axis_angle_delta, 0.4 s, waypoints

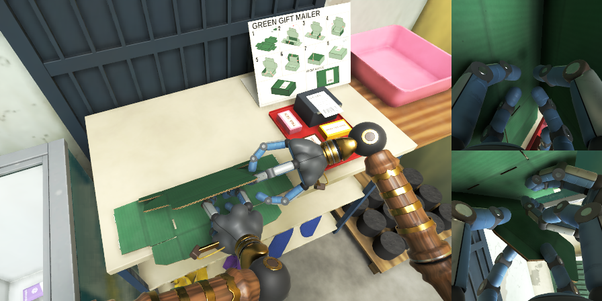R 645 -115 930, 37 83 -42, -32 54 78, 68, tips 0 -45 179, 44 0 179, 2 43 178, -27 0 172. L 663 -19 855, 85 -15 -50, 47 63 61, 32, tips 0 26 179, 25 0 179, 0 -25 179, -24 0 179. Base. Camera 362 153 1530, 53 -32 -78, -53 -85 0

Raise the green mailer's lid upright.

right position: 9.7 -0.3 4.5; rotation: 0.45 0.79 -0.42 37.2; gripper: 7.0; thumb: 0.0 0.0 0.0; index: 0.0 0.0 0.0; middle: -0.3 0.2 0.1; ring: -0.5 0.0 0.2
left position: 0.0 0.0 -1.1; rotation: -0.17 -0.98 -0.10 0.3; gripper: 4.2; thumb: 0.0 -0.1 0.0; index: 1.2 -1.5 0.2; middle: 1.3 -1.2 0.3; ring: 0.0 0.0 0.0
base: 0.0 0.0 0.0
